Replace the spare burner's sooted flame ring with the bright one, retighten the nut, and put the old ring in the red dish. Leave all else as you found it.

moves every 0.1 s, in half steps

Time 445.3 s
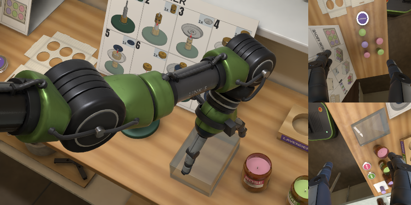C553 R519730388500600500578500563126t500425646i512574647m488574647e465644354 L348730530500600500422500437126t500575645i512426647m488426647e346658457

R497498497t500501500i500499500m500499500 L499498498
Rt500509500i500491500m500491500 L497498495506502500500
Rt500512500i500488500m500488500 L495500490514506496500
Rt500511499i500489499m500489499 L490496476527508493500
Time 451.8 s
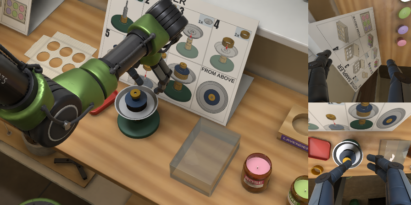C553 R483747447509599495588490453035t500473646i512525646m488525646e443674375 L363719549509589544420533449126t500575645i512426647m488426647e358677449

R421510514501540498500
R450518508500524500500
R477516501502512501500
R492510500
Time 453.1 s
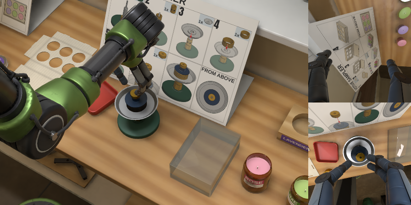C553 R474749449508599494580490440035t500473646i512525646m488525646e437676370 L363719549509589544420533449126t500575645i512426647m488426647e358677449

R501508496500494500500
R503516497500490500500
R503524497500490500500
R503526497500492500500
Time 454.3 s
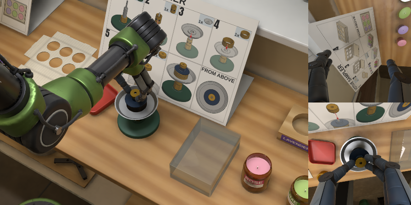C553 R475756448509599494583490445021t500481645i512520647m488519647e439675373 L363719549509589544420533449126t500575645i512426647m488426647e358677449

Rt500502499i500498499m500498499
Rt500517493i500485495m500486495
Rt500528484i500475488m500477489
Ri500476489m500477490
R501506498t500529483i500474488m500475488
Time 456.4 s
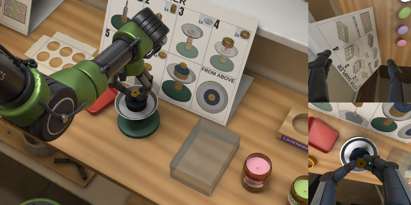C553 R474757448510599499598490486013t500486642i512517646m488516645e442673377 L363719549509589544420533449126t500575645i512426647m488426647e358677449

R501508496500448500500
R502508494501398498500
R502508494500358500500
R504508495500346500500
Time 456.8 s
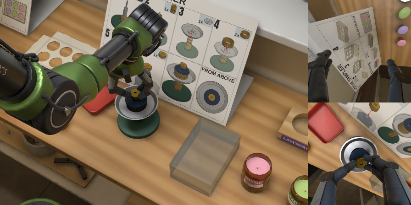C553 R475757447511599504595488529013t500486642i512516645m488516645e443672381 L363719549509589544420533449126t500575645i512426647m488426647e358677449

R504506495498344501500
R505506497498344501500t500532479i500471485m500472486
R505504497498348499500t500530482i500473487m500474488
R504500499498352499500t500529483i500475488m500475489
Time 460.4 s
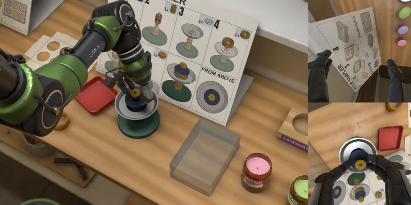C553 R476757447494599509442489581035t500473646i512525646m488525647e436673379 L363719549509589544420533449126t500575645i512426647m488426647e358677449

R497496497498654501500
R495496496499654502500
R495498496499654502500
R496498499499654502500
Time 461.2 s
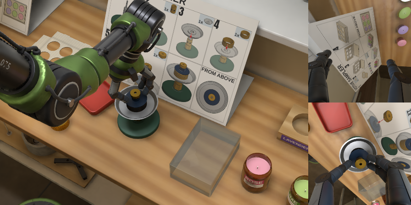C553 R475757448511599504591489540035t500473646i512525646m488525647e443671383 L363719549509589544420533449126t500575645i512426647m488426647e358677449

R498498499501656502500
R500498500502656501500
R499498502502654501500
R502498501502654501500
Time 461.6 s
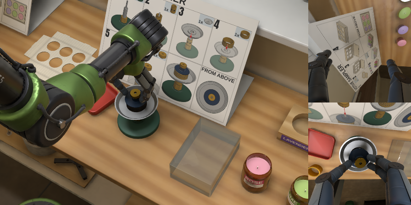C553 R475757448510599494588489454035t500473646i512525646m488525647e440674375 L363719549509589544420533449126t500575645i512426647m488426647e358677449

R502498501502656499500
R504498501502656499500t500501500m500499500
R502498501502650499500t500505500i500496501m500495500
R504498501503640497500t500505500
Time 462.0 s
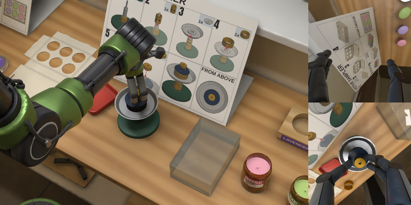C553 R475757448501599488521488403030t500476646i512524647m488523647e435676367 L363719549509589544420533449126t500575645i512426647m488426647e358677449

R504498499503620497500t500505500i500496500m500495500
R502498501503578497500t500505500i500494500m500495500
R500500500502526499500t500502499i500497499m500499499
R498500499501462498500t500510497i500492498m500493498
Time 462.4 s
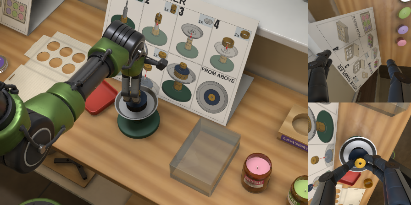C553 R475757448498599489481489402021t500480645i512519646m488518646e432677364 L363719549509589544420533449126t500575645i512426647m488426647e358677449

R497502497500412500500t500519492i500486495m500486495
R497502497500376500500t500527486i500479491m500480492
R495500496502358501500t500525487i500482492
R495500494502348501500i500482493
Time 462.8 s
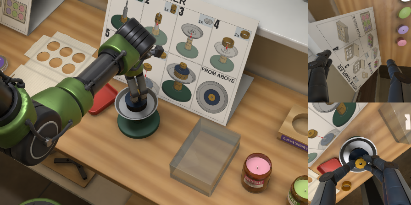C553 R475757448506599490546488412014t500484644i512516645m488515645e435676367 L363719549509589544420533449126t500575645i512426647m488426647e358677449

R495498494501344502500i500481492
R496498493501344502500t500524488m500481492
R498498493499344502500
R498498493499344502500
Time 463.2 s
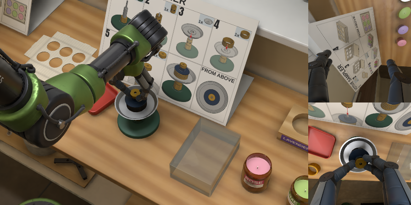C553 R475757448512599498597488481014t500484644i512516645m488515645e440674375 L363719549509589544420533449126t500575645i512426647m488426647e358677449

R498498493498344501500
R500498494498344501500
R500498494498344501500
R502498494498346501500
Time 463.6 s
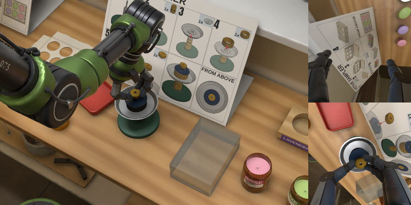C553 R475757447509599508576488564014t500484644i512516645m488515645e443671383 L363719549509589544420533449126t500575645i512426647m488426647e358677449

R502498494498346501500
R502498494496344499500
R501498496498344499500
R501498496498344499500
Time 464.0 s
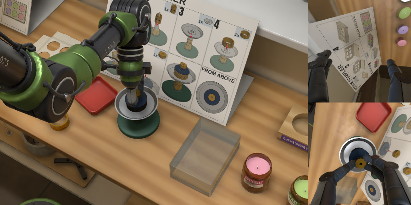C553 R476757447499599512499488599014t500484644i512516645m488515645e441671385 L364719549509589544420533449126t500575645i512426647m488426647e358677449

R501498498498344499500
R501498498499344498500
R500498500499344498500
R500498500501344498500
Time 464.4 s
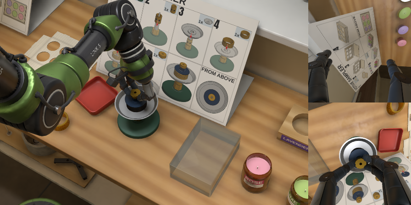C553 R476757448490599506422489562014t500484644i512516645m488515645e437673379 L364719549509589544420533449126t500575645i512426647m488426647e358677449

R500500500501342498500
R498500499502342499500
R498498499503344497500
R496498499503350497500
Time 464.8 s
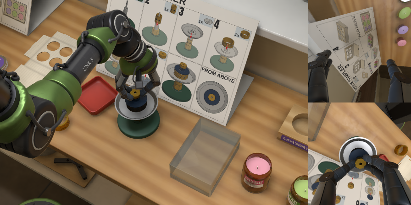C553 R476757448488599497403488478014t500484644i512515645m488515645e433676370 L363719549509589544420533449126t500575645i512426647m488426647e358677449

R496498499503358497500
R496498499503384497500
R498498499502428499500
hold
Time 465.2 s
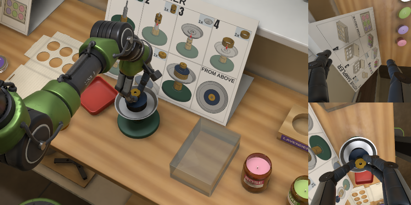C553 R476757448493599491433489426014t500484644i512515645m488515645e432677365 L363719549509589544420533449126t500575645i512426647m488426647e358677449

R499498498502490501500
hold
Rt500523489m500482492
Rt500519492i500485494m500485494
R499498496502502501500t500507497i500494498m500494498
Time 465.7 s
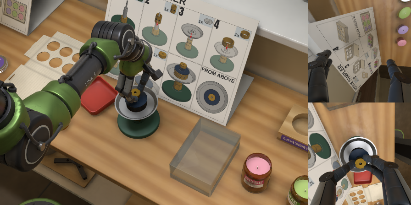C553 R476757448493599491435489425015t500483644i512515645m488515645e431677365 L363719549509589544420533449126t500575645i512426647m488426647e358677449

R499500496502508501500t500499500i500501500m500501500
R499500496500540500500t500499500i500502500m500502500
R502500494500580500500t500498500i500503500m500503500
R502500494500616500500t500497500i500504500m500504500
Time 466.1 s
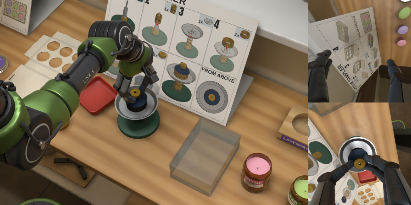C553 R476757448491599494417489445021t500479644i512518646m488518645e432677365 L363719549509589544420533449126t500575645i512426647m488426647e358677449

R502498494500638500500t500494500i500507500m500507500
R502498494501648498500t500494501i500506501m500506501
R501496496499654498500i500505501m500505501
R499498496499654498500t500499501
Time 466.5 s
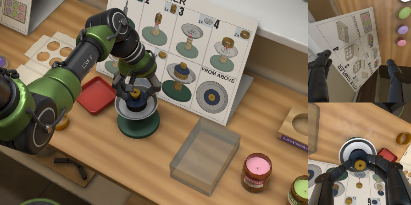C553 R476757447489599503404489525034t500473645i512525646m488524646e433676372 L363719549509589544420533449126t500575645i512426647m488426647e358677449

R499496496498654499500
R497498495498654499500
R497496495498656499500m500501500
R495498496498656501500
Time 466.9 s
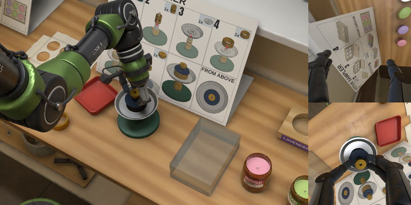C553 R475757447496599510459489591034t500474646i512525647m488525646e437673381 L363719549509589544420533449126t500575645i512426647m488426647e358677449

R495498496499654502500
R495498496499654502500
R496496499499654502500
R496496499499654502500
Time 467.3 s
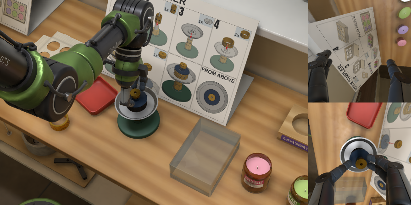C553 R475757447506599509544489589034t500474646i512525647m488525646e442671385 L363719549509589544420533449126t500575645i512426647m488426647e358677449

R498496501501654502500
R498498501501656502500
R498498501501656502500
R498498501501656502500
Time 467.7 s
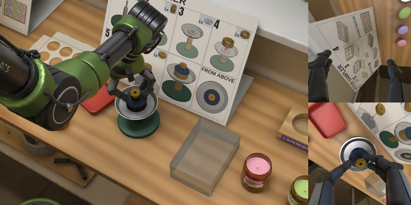C553 R475757448511599502597489521034t500474646i512525647m488525646e443672381 L363719549509589544420533449126t500575645i512426647m488426647e358677449

R499498502502654501500
R500498500502654501500
R502498501502654501500
R502498501502656501500
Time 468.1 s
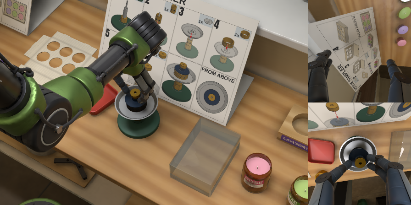C553 R475757448508599492578489438034t500474646i512525647m488525646e439675373 L363719549509589544420533449126t500575645i512426647m488426647e358677449

R502500501502656499500
R502500501502650499500t500505500i500495500m500496500
R502498499503642497500
R504498501503624497500t500505500i500495500m500496500
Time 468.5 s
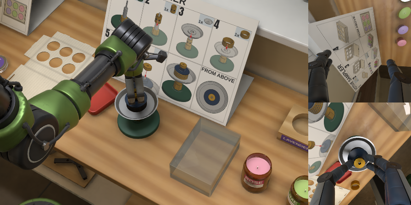C553 R475757448500599488504488401027t500478646i512521647m488522646e434677366 L363719549509589544420533449126t500575645i512426647m488426647e358677449

R502498501503584497500t500505500i500495500m500496500
R500498500502532499500i500496500m500496500
R499500498501466498500t500501500i500497500m500496500
R497502497500416500500t500507497i500495498m500496499
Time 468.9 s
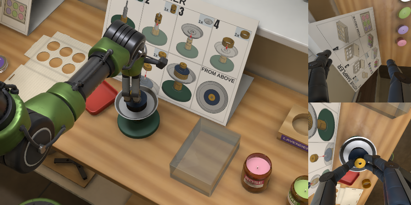C553 R475757448499599489490489401021t500480646i512518647m488518646e432677364 L363719549509589544420533449126t500575645i512426647m488426647e358677449

R497502497500380500500t500518492i500487495m500489496
R495500496502360501500t500525488i500483493m500484493
R495498496502350501500t500523489m500486494
R495498494501344502500t500523489i500483493m500485494
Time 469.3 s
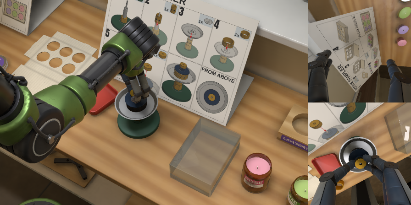C553 R475757448508599491563488423015t500484644i512516646m488515645e436676369 L363719549509589544420533449126t500575645i512426647m488426647e358677449

R496498493499344502500t500523489
R496498493499344502500i500482493
R498498493499346502500
R498496493499346504500
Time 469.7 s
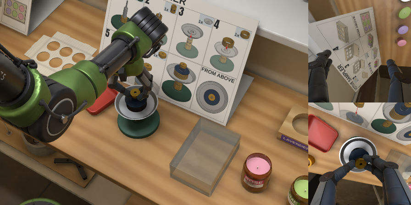C553 R475757448512599501599488501015t500484644i512516646m488516645e441673377 L363719549509589544420533449126t500575645i512426647m488426647e358677449

R500496492498346501500
R500496492498346501500t500522490
R502498494498346501500
R502498494498346501500t500521491i500483493m500485494
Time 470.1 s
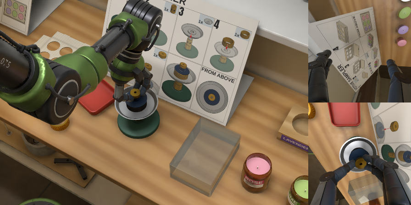C553 R475757447507599509562489578014t500484644i512516646m488516645e443671384 L363719549509589544420533449126t500575645i512426647m488426647e358677449

R502498494498344499500
R503498497498344499500t500520491m500486494
R503498497498344499500t500519492i500484494m500486495
R502498499498346499500t500518492m500487495
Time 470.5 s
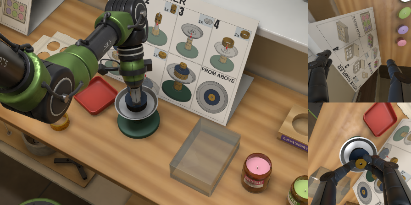C553 R476757447497599510478489597015t500484644i512516646m488516645e440671384 L363719549509589544420533449126t500575645i512426647m488426647e358677449

R502498499500346500500i500485494
R500498500501344498500t500517493
R500498500501344498500
R498498501502344499500i500486494m500488495
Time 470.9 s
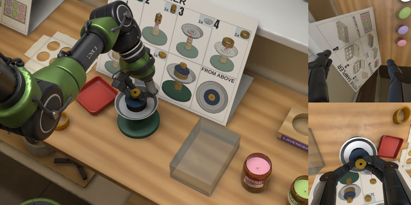C553 R476757448490599504411489544015t500484644i512516646m488516645e436674377 L363719549509589544420533449126t500575645i512426647m488426647e358677449

R498498501502344501500t500517493i500486495
R498498501502344501500
R496498501502350499500i500487495
R496498501504358499500
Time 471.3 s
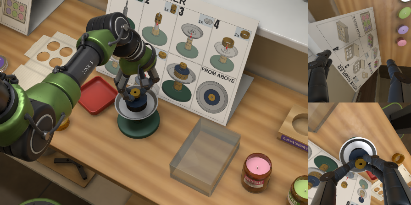C553 R476757448490599494409488460015t500483645i512516646m488516645e433676369 L363719549509589544420533449126t500575645i512426647m488426647e358677449

R496498499504382499500
R498498499504424499500
hold
R499498498504488501500
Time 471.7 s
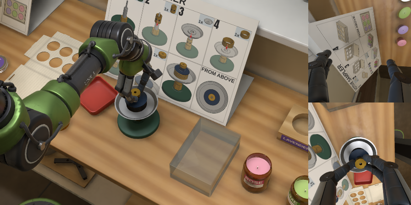C553 R476757448494599491434489425015t500483645i512516646m488516645e431677365 L363719549509589544420533449126t500575645i512426647m488426647e358677449

hold
hold
hold
R499498498502504501500t500514495i500489496m500491497
R499498496502512501500t500506498i500495499m500496499
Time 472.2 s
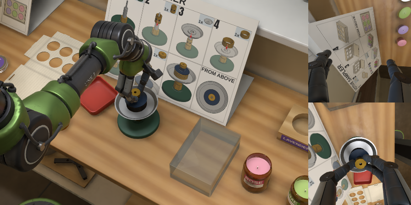C553 R476757448494599491435489425015t500483645i512516646m488516645e431677365 L363719549509589544420533449126t500575645i512426647m488426647e358677449

R499498496501546502500t500499500i500501500m500501500
R500498494501584502500t500498500i500502500m500502500
R500500494501620502500t500498500i500503500m500503500
R500500494502640501500t500497500i500504500m500504500
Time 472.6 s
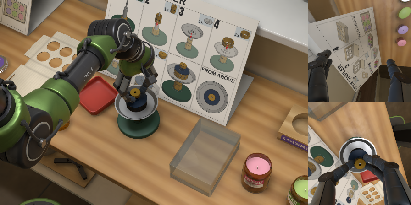C553 R476757448490599494412488454021t500479645i512518646m488518646e432677367 L363719549509589544420533449126t500575645i512426647m488426647e358677449

R499498496501650498500t500495499i500507500m500506500
R501496496501654498500t500494500m500505501
R499496498499654498500t500496500i500505500m500504501
R499498496499654498500
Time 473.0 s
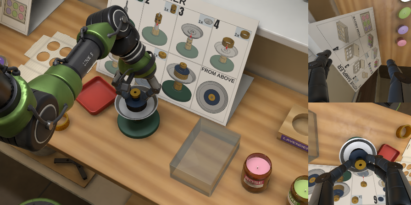C553 R476757447490599505408489538033t500474645i512524646m488524646e434675374 L363719549509589544420533449126t500575645i512426647m488426647e358677449

R497498497498654499500m500502500
R497498495500656500500
R495496496499656502500m500501500
R495498496499654502500
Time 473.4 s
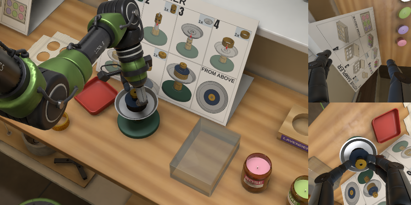C553 R475757447498599511472489595035t500473645i512525646m488525646e439672382 L363719549509589544420533449126t500575645i512426647m488426647e358677449

R494498498499654504500
R494498500499654502500
R496498501499654502500
R496496501501654502500
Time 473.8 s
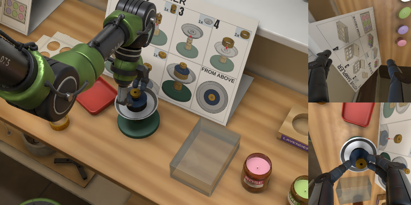C553 R475757447507599508556489582035t500473645i512525646m488525646e443671385 L363719549509589544420533449126t500575645i512426647m488426647e358677449

R498496501501656502500
R498498499501656502500
R498498501502656501500
R499498502502654501500
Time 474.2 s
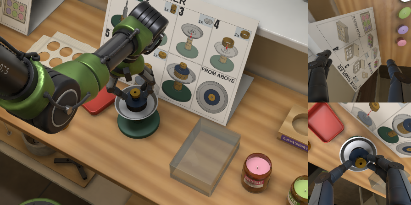C553 R475757448511599500599489508035t500473645i512525646m488525646e442672379 L363719549509589544420533449126t500575645i512426647m488426647e358677449

R499498502502654501500
R502498501502656501500
R502498501502656499500
R502498501502656499500
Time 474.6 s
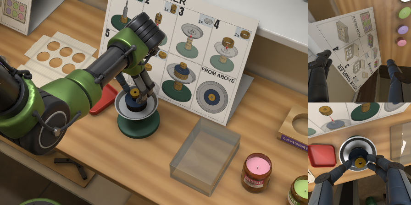C553 R475757448507599490568488428035t500473645i512525646m488525646e438675371 L363719549509589544420533449126t500575645i512426647m488426647e358677449

R502498501503650497500t500508500i500496500m500496500
R504498501503642497500t500509500
R504498501505620497500t500504500m500495500
R504498501505578497500t500498500i500496500m500496500
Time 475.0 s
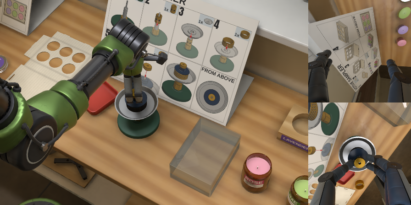C553 R475756448499599488493488401025t500480645i512522646m488522646e433677365 L363719549509589544420533449126t500575645i512426647m488426647e358677449

R501500498502524499500i500496500m500496500
R499500498501460498500t500498500i500496500m500496500
R497502497501412498500t500501500i500501500m500499500
R496502499500378500500t500511497i500495498m500494498
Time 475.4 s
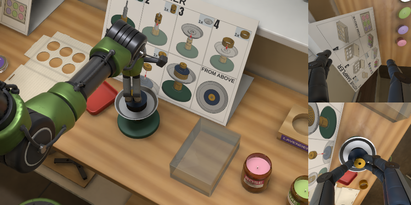C553 R475757448500599489499489401024t500477645i512519646m488518646e433677365 L363719549509589544420533449126t500575645i512426647m488426647e358677449

R496500499502360501500t500504500i500498500m500499500
R494498498501350502500t500502500i500499500m500499500
R495498496501346502500t500512496i500492498m500490497
R495498494501344502500t500523489i500483493m500482492
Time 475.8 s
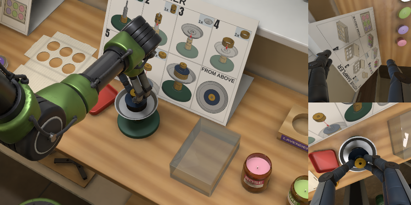C553 R475757448509599492572488432018t500481645i512518646m488515646e437675371 L363719549509589544420533449126t500575645i512426647m488426647e358677449

R497498495499344502500t500525487i500478491m500480491
R499496496499344502500t500522489m500482492
R499496496499344502500t500523489i500476490m500480492
R501496496499344502500
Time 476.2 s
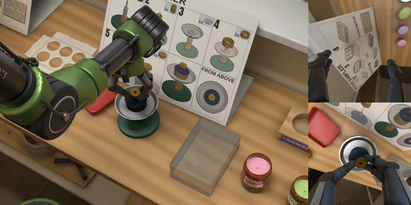C553 R475757447511599502598489514015t500484643i512518646m488514645e442673379 L364719549509589544420533449126t500575645i512426647m488426647e358677449

R499496498498346501500
R499496498498346499500
R499496498498346499500
R499496498498344499500
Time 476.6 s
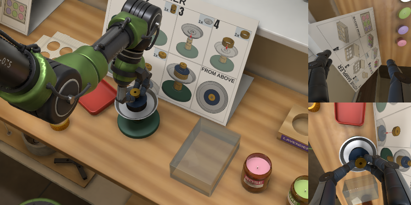C553 R476757447505599510551489585015t500484643i512518646m488514646e443671384 L364719549509589544420533449126t500575645i512426647m488426647e358677449

R499496498498344499500t500522490m500481492
R501496498499344498500
R501496498499344498500
R501498498499342498500t500521490i500478490m500483492
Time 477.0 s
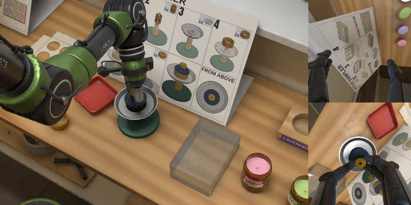C553 R476757448495599511467488594015t500483644i512517646m488513646e439672383 L363719549509589544420533449126t500575645i512426647m488426647e358677449

R501498498499342498500t500520491i500479491m500484493
R501498498501342496500
R499498498501344496500
R499498498503344497500t500520491i500480491
